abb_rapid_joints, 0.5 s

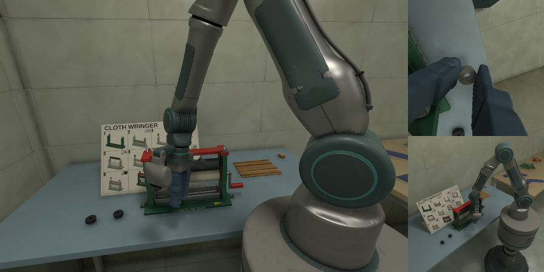R joints -60 24 133 25 27 -33, 176 353 104, -18 7 -98, -92 34 19, 20. Torso joints 197. Base. Camera -294 220 481, 94 8 -33, 8 -100 -2
MoveAbsJ [-60.4,23.8,133.2,25.4,26.6,-32.6], vmax, fine, tool0;
g_MoveTo 20.1;
Set_torso [197.2];
Set_base [0.0,0.0,0.0];

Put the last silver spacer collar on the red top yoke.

MoveAbsJ [-59.0,15.4,119.9,15.0,48.9,-26.1], vmax, fine, tool0;
g_MoveTo 15.8;
